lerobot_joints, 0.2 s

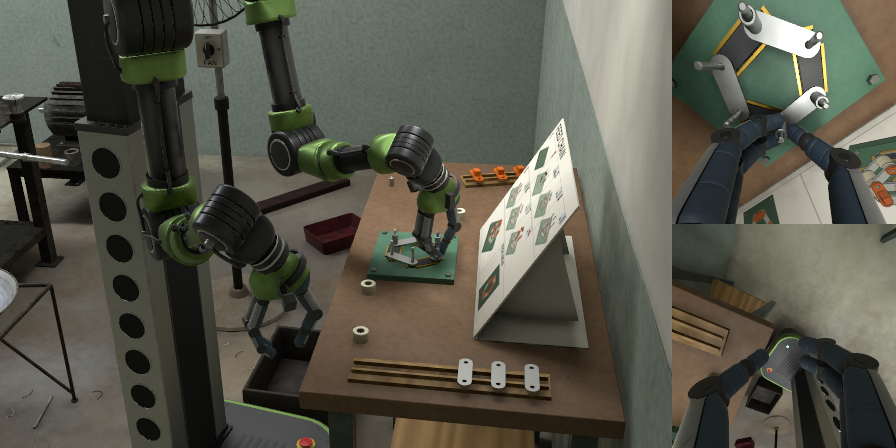R joints 43 -6 128 43 -110 116, 360 -386 97, 0 0 -100, -77 -64 0, 33, tips 0 -26 145, 12 24 146, -12 24 146. L joints -28 5 105 -40 -100 -111, 484 84 42, 0 0 -100, 61 79 0, 2, tips 0 11 146, 12 -8 146, -12 -8 147. Torso joints 656. Base. Camera 825 -1350 820, -32 84 -44, 94 35 -3
{"right_j1.pos": 43.1, "right_j2.pos": -6.4, "right_j3.pos": 128.4, "right_j4.pos": 42.7, "right_j5.pos": -109.7, "right_j6.pos": 116.4, "right_grip.pos": 26, "right_thumb_x.pos": 0.0, "right_thumb_y.pos": -25.5, "right_thumb_z.pos": 145.4, "right_index_x.pos": 11.5, "right_index_y.pos": 24.1, "right_index_z.pos": 146.2, "right_middle_x.pos": -11.5, "right_middle_y.pos": 24.2, "right_middle_z.pos": 146.4, "left_j1.pos": -28.0, "left_j2.pos": 5.5, "left_j3.pos": 105.5, "left_j4.pos": -40.0, "left_j5.pos": -99.7, "left_j6.pos": -110.8, "left_grip.pos": 1, "left_thumb_x.pos": 0.0, "left_thumb_y.pos": 10.6, "left_thumb_z.pos": 145.7, "left_index_x.pos": 11.5, "left_index_y.pos": -8.4, "left_index_z.pos": 146.4, "left_middle_x.pos": -11.5, "left_middle_y.pos": -8.0, "left_middle_z.pos": 146.6, "t1.pos": 656.2, "forward.pos": 0.0, "left.pos": 0.0, "turn_left.pos": 0.0}

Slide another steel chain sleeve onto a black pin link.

{"right_j1.pos": 43.1, "right_j2.pos": -6.4, "right_j3.pos": 128.4, "right_j4.pos": 42.7, "right_j5.pos": -109.7, "right_j6.pos": 116.4, "right_grip.pos": 26, "right_thumb_x.pos": 0.0, "right_thumb_y.pos": -25.0, "right_thumb_z.pos": 145.4, "right_index_x.pos": 11.5, "right_index_y.pos": 24.2, "right_index_z.pos": 146.1, "right_middle_x.pos": -11.5, "right_middle_y.pos": 24.0, "right_middle_z.pos": 146.3, "left_j1.pos": -28.0, "left_j2.pos": 5.6, "left_j3.pos": 105.6, "left_j4.pos": -40.0, "left_j5.pos": -99.9, "left_j6.pos": -111.0, "left_grip.pos": 2, "left_thumb_x.pos": 0.0, "left_thumb_y.pos": 12.1, "left_thumb_z.pos": 145.6, "left_index_x.pos": 11.5, "left_index_y.pos": -8.4, "left_index_z.pos": 146.4, "left_middle_x.pos": -11.5, "left_middle_y.pos": -9.5, "left_middle_z.pos": 146.6, "t1.pos": 656.2, "forward.pos": 0.0, "left.pos": 0.0, "turn_left.pos": 0.0}
